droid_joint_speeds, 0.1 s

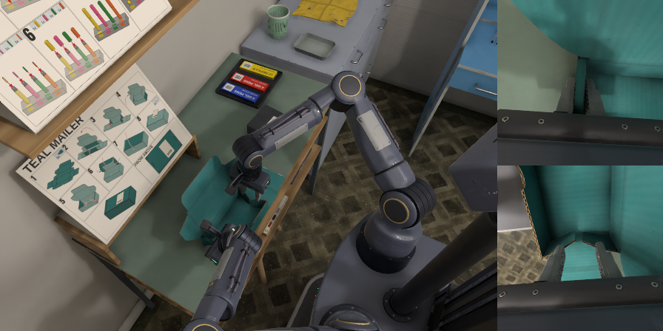R joints 21 56 63 95 -66 81 -28, 477 -93 921, 1 0 -100, 100 -2 1, 42. L joints 23 55 51 118 -113 60 94, 509 97 872, 57 -1 -82, -3 -100 0, 13. Torso joints 499. Base. Camera 167 392 1928, 30 -47 -83, -87 -49 -4

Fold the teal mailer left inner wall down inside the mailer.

[0.00, 0.00, 0.00, 0.00, 0.00, 0.00, 0.00, 0.61, -0.01, -0.04, 0.01, 0.00, 0.07, 0.03, -0.02, 0.92, 0.000, 0.000, 0.000, 0.00]
